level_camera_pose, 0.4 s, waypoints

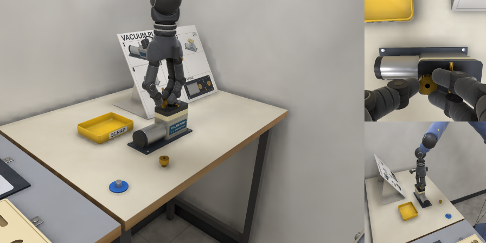R -39 314 834, 0 100 0, 69 0 72, 12, tips 0 -18 176, 15 18 178, -15 15 177. Base. Camera 444, 2 42 91, 100 -5 0
R490578459500600500569500572012t500500500i500500500m500500500 B500500500

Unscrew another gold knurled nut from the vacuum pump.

R491578458499600500507500600000t500515494i500488496m500490496 B500501500
